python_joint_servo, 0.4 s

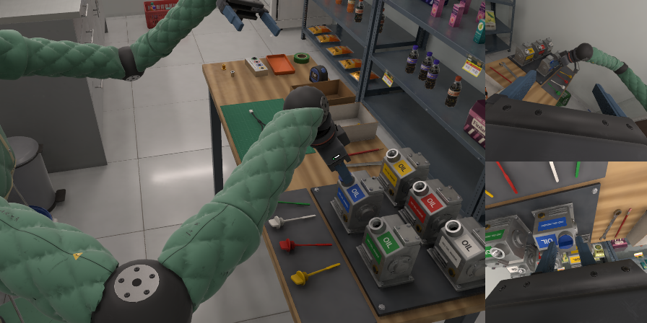R joints 88 45 -87 97 -115 73 -127, 932 -227 996, 50 1 -87, -3 100 -1, 38. L joints 57 35 -29 105 -83 65 -2, 817 95 1218, 25 -92 -30, -88 -35 33, 110. Torso joints 629. Camera 537 -927 1630, 18 77 -62, 97 -23 0
right.servo_j([1.540, 0.783, -1.515, 1.690, -2.012, 1.280, -2.217])
right.gripper.move(0.038)
left.servo_j([0.997, 0.608, -0.505, 1.839, -1.453, 1.143, -0.036])
left.gripper.move(0.110)
torso.move(0.629)

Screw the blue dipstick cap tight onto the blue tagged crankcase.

right.servo_j([1.540, 0.787, -1.516, 1.697, -2.020, 1.277, -2.213])
right.gripper.move(0.000)
